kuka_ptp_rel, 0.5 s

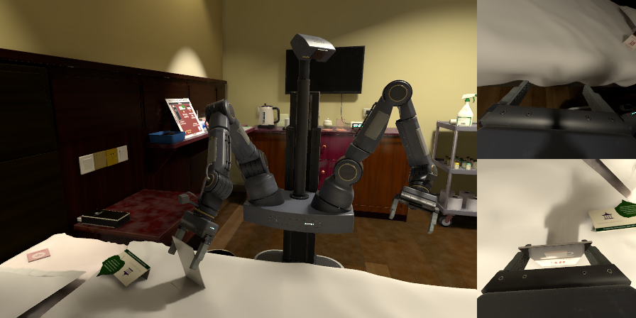R joints -4 44 -3 88 -72 36 84, 641 -260 117, 51 -29 -81, -50 -87 0, 100. L joints 83 6 -1 132 58 58 45, 247 400 132, 72 -29 -63, -16 -95 26, 110. Torso joints 269. Base. Camera 1315 108 559, -94 -28 -21, -29 96 -1

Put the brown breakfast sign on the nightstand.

R: PTP_REL {A1 0.51, A2 -7.71, A3 3.34, A4 0.19, A5 6.94, A6 5.50, A7 -9.54}
R: GRIP(95.8)
